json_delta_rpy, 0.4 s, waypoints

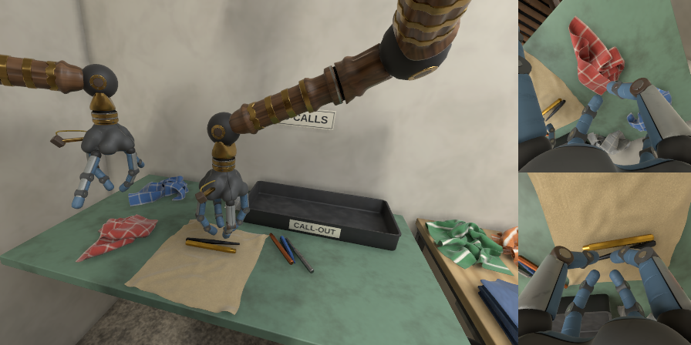R 543 43 68, 0 0 -100, 78 63 0, 34, tips 0 -27 179, 27 0 179, 0 27 179, -26 0 179. L 509 359 158, 0 -1 -100, -18 98 -1, 18, tips 0 19 179, 146 0 158, 0 -19 179, -143 0 160. Base. Camera -42 -196 485, 90 22 -36, 26 -96 6

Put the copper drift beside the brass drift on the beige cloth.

{"right": {"position": {"x": 22.3, "y": -108.4, "z": 4.2}, "rotation": {"roll": 0.1, "pitch": 0.0, "yaw": -25.9}, "thumb": {"thumb_x": 0.0, "thumb_y": -0.1, "thumb_z": 0.0}, "index": {"index_x": 0.8, "index_y": 0.0, "index_z": 0.0}, "middle": {"middle_x": 0.0, "middle_y": 0.1, "middle_z": 0.0}, "ring": {"ring_x": -0.2, "ring_y": 0.0, "ring_z": 0.0}}, "left": {"position": {"x": 0.1, "y": 0.3, "z": 0.0}, "rotation": {"roll": 0.1, "pitch": 0.0, "yaw": 0.0}, "thumb": {"thumb_x": 0.0, "thumb_y": -1.0, "thumb_z": -0.9}, "index": {"index_x": -0.3, "index_y": 0.0, "index_z": 0.2}, "middle": {"middle_x": 0.1, "middle_y": -0.4, "middle_z": 0.2}, "ring": {"ring_x": -3.2, "ring_y": 0.0, "ring_z": -3.1}}, "base": {"forward": 0.0, "left": 0.1, "turn_left": 0.0}}
